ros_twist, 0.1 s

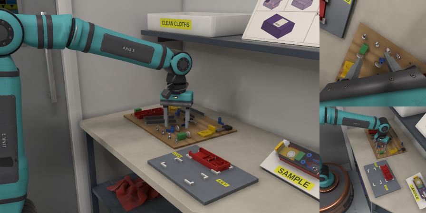R 630 -95 56, -1 -1 -100, -65 76 0, 64. Camera -48 -973 482, 54 78 -31, 82 -57 -2

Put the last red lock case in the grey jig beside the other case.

twist: {linear: {x: 0.057, y: 0.268, z: 0.002}, angular: {x: -0.02, y: -0.03, z: -0.89}}
gripper: {position: 0.064}
